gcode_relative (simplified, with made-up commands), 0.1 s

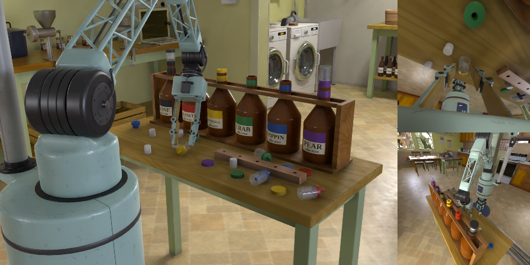R 655 326 53, -45 -23 -86, 45 -89 0, 52. Camera -403 -779 586, 68 66 -32, 69 -73 -3

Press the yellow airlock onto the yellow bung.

G91 G1 X-1.0 Y-0.3 Z-4.5
